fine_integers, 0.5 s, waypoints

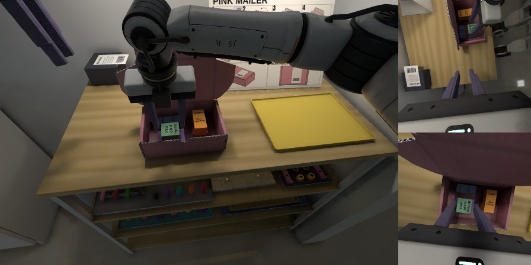R 502 18 70, 21 0 -98, -1 -100 0, 55. L 574 223 233, -1 -18 -98, -100 2 0, 29. Head -8 48. Camera 148 -11 419, 66 -9 -74, -14 -99 0
50181,1798,6967,31226,-228,3359,5509,57366,22294,23261,21098,-21431,1828,2946,-1386,8400

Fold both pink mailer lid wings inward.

50475,-3323,12967,31224,-3722,2667,5509,57720,20392,23061,21087,-21435,1839,2946,-1390,8387
